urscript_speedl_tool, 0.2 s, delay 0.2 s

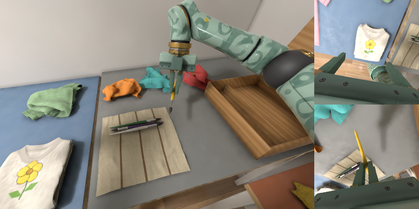R 60 281 345, -6 94 -33, 98 -1 -20, 9. L -358 174 91, 0 100 0, 97 0 25, 110. Base. Head -14 46. Camera 380, 0 72 70, 100 0 0

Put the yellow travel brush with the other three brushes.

speedl(in_tool([-0.061, -0.047, 0.050, 0.24, -0.03, 0.59]), a=5) # right
rq_move(239) # right
speedl(in_tool([0.000, 0.000, 0.000, 0.00, 0.00, 0.00]), a=5) # left
rq_move(0) # left
set_base([0.000, 0.000, 0.00])
set_head([0.00, 0.00])
